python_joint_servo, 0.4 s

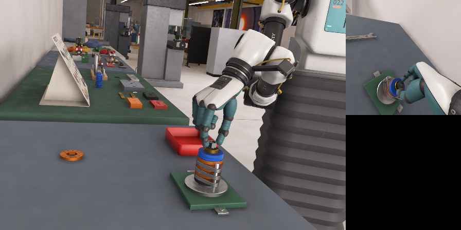R joints 19 4 99 -19 -87 35, 508 -315 121, 1 0 -100, 77 -64 0, 14, tips 15 27 125, 15 67 125, 6 43 73, -10 41 64, -22 40 57. Torso joints 414. Base. Camera 1173 -292 333, -95 -17 -25, -20 97 11
arm.servo_j([0.328, 0.062, 1.727, -0.335, -1.525, 0.617])
arm.gripper.move(0.014)
arm.move_thumb(0.015, 0.027, 0.125)
arm.move_index(0.015, 0.067, 0.125)
arm.move_middle(0.006, 0.043, 0.073)
arm.move_ring(-0.010, 0.041, 0.064)
arm.move_little(-0.022, 0.040, 0.057)
torso.move(0.414)
base.move(0.000, 0.000, 0.000)

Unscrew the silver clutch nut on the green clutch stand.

arm.servo_j([0.512, -0.050, 1.390, -0.709, -1.776, 1.304])
arm.gripper.move(0.008)
arm.move_thumb(0.015, 0.032, 0.125)
arm.move_index(0.015, 0.064, 0.125)
arm.move_ring(-0.010, 0.041, 0.066)
arm.move_little(-0.021, 0.039, 0.059)
